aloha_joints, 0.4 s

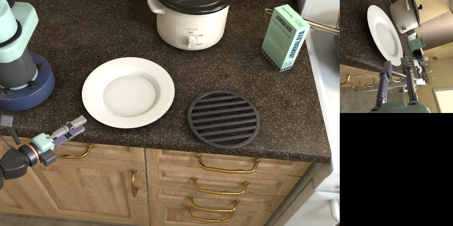R joints 87 73 5 105 -69 49 0, 206 -162 76, 58 78 -21, 27 5 96, 20. Camera 428 -560 695, -3 59 -81, 100 8 2
[1.527, 1.271, 0.090, 1.832, -1.207, 0.849, 0.004, 0.22]

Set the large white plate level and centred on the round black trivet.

[1.508, 1.407, 0.115, 1.678, -1.226, 0.960, -0.153, 0.22]
